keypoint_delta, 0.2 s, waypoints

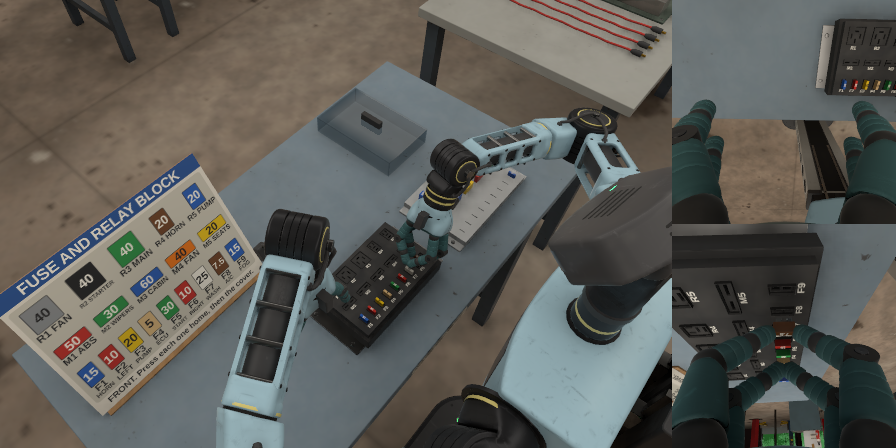R 141 935 572, -27 89 -36, 75 -4 -66, 13, tips 18 -14 130, 19 15 131, -19 5 128, -19 -5 128. L -55 772 366, 0 100 0, 66 0 75, 112, tips 19 66 131, 19 -66 131, -19 -66 131, -19 66 131. Base. Camera 1026, -1 82 58, 100 2 0

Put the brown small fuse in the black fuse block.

R499502499509499491489501508t500515494i500476488m500484491r500515492 L501500501 B500500500
